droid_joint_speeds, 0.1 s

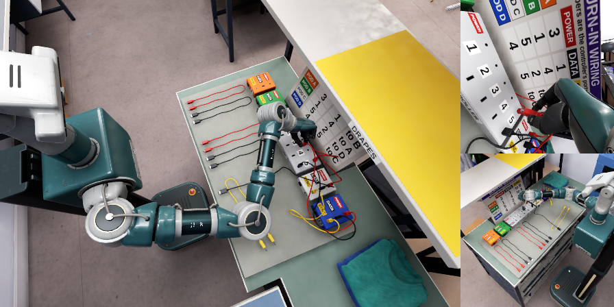R joints 69 20 -69 84 22 -90 29, 676 -75 973, 12 -52 -84, 97 23 0, 1, tips 17 34 125, 16 56 127, 6 45 63, -10 43 56, -22 42 51. Torso joints 704. Base. Camera 330 -315 1723, 9 37 -92, 93 -36 -5

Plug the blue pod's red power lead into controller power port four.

[0.10, -0.71, -0.28, -1.25, -0.45, 0.08, 0.16, 1.00, 0.000, 0.000, 0.000, 0.000, 0.000, 0.000, 0.000, 0.000, 0.000, 0.000, 0.000, 0.000, 0.000, 0.000, 0.000, -0.001, 0.001, 0.001, 0.01]
